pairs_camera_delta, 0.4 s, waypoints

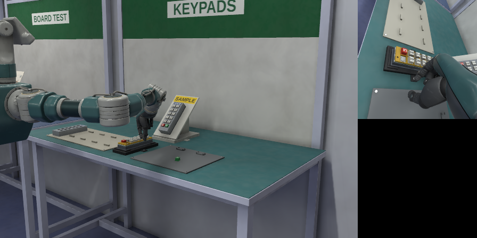R -154 75 1643, -1 98 20, -44 -18 88, 13, tips 15 27 124, 15 67 126, 7 44 74, -10 40 66, -21 39 60. Base. Camera 1300, 0 -98 -20

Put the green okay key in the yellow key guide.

position x=+101 y=+14 z=-62 rotation rx=-0.4 ry=+30.6 rz=+6.1 grip=+1 thumb thumb_x=+0 thumb_y=+0 thumb_z=+0 index index_x=+0 index_y=+0 index_z=+0 middle middle_x=+0 middle_y=+0 middle_z=+0 little little_x=-1 little_y=+0 little_z=+0 | base forward=+0 left=+0 turn_left=+0.0
